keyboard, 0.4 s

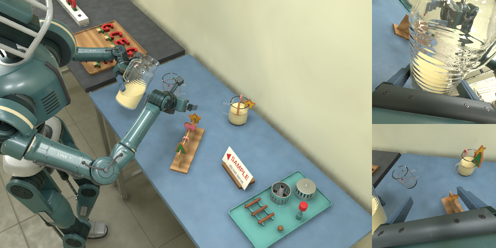R -18 1005 1073, 35 66 66, 88 -1 -47, 110. L -220 1045 1189, 35 24 -91, -68 -60 -42, 97. Base. Camera 1176, 0 72 69, 100 0 0

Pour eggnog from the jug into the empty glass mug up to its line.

L> d1 f4 w4 k6 j10 x10
